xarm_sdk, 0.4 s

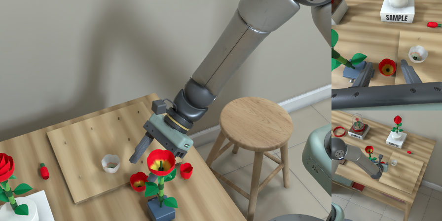R 533 -174 72, 73 17 -66, 23 -97 0, 60. Base. Camera 759 399 849, -32 -65 -69, -90 43 1
arm.set_servo_cartesian([533.4, -174.3, 71.9, 179.8, -48.4, 13.4])
arm.set_gripper_position(460)
base.move(0.0, 0.0, 0.0)

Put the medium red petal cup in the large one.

arm.set_servo_cartesian([543.0, -171.4, 49.3, 179.8, -48.4, 13.4])
